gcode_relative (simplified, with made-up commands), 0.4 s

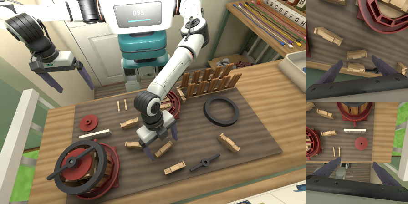R 400 -301 219, 0 0 -100, 0 -100 0, 128. L 651 52 87, 25 16 -96, -56 83 0, 116. Base. Camera 797 26 664, -54 0 -84, 8 100 -5

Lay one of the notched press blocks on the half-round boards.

T2 G91 G1 X0.0 Y1.1 Z-13.1
